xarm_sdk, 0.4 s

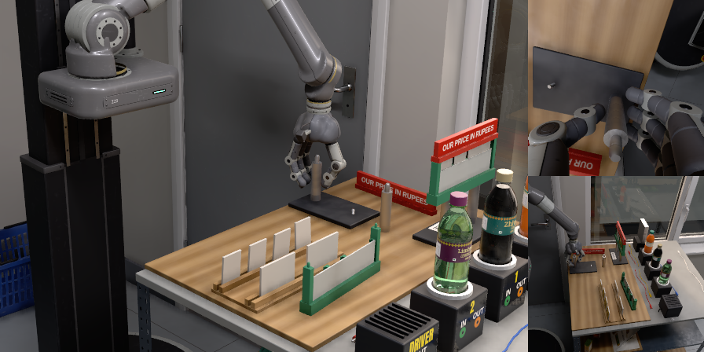R 389 407 87, 0 0 -100, -97 -24 0, 31, tips 0 -28 175, 30 23 177, 0 27 179, -30 23 177. Base. Camera 1774 -1085 865, -68 64 -36, 68 73 1
arm.set_servo_cartesian([388.9, 406.5, 87.1, -179.9, 0.1, -76.0])
arm.set_gripper_position(175)
arm.move_thumb(0.0, -28.0, 175.4)
arm.move_index(30.3, 22.5, 176.9)
arm.move_middle(0.0, 26.7, 178.7)
arm.move_ring(-30.3, 22.6, 176.9)
base.move(0.0, 0.0, 0.0)

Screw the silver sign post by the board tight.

arm.set_servo_cartesian([389.1, 406.4, 87.6, -179.9, 0.0, -45.2])
arm.set_gripper_position(181)
arm.move_thumb(0.0, -29.2, 175.4)
arm.move_index(30.3, 26.0, 177.5)
arm.move_middle(0.0, 27.1, 178.6)
arm.move_ring(-30.3, 26.0, 177.5)
